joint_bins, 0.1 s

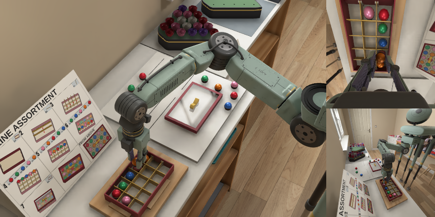R joints 12 107 -90 91 107 -90 -12, 675 305 106, -1 -1 -100, 100 1 -1, 26. Torso joints 606. Base. Camera 221 900 1183, 34 -57 -75, -86 -51 0

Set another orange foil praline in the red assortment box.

118 128 125 124 128 129 137 47 129 128 128 128
